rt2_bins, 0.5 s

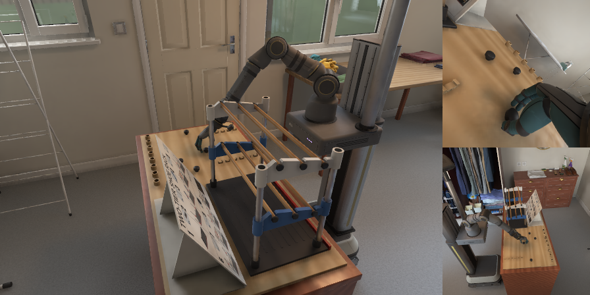R 576 -92 32, 0 0 -100, 100 0 0, 31, tips 13 18 105, 18 62 106, 4 62 106. Base. Camera 835 987 704, -25 -82 -51, -95 30 -2

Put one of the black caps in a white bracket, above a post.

0 128 128 128 128 128 128 245 129 139 125 128 120 126 128 121 125 128 128 128
